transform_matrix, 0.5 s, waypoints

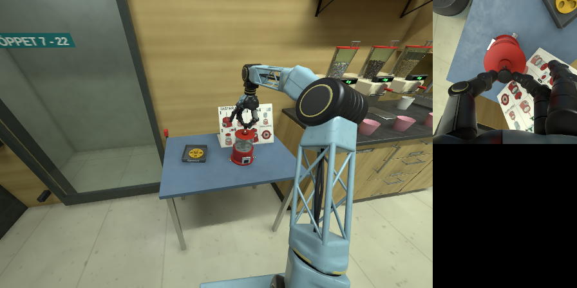R 825 -59 268, 0 0 -100, 81 58 0, 27, tips 0 -26 175, 30 95 176, 0 24 177, -30 94 176. Base. Head -6 35. Camera 28 195 702, 81 -8 -58, -10 -100 0
matrix: -0.582 0.813 -0.002 0.825 0.813 0.582 0.000 -0.059 0.001 -0.002 -1.000 0.268; gripper: 0.027; thumb: 0.000 -0.026 0.175; index: 0.030 0.095 0.176; middle: 0.000 0.024 0.177; ring: -0.030 0.094 0.176
base: 0.000 0.000 0.000
head: -0.096 0.619

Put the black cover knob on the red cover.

matrix: -0.582 0.813 -0.002 0.825 0.813 0.582 0.000 -0.059 0.001 -0.002 -1.000 0.246; gripper: 0.012; thumb: 0.000 -0.012 0.170; middle: 0.000 0.002 0.169; ring: -0.030 0.095 0.176
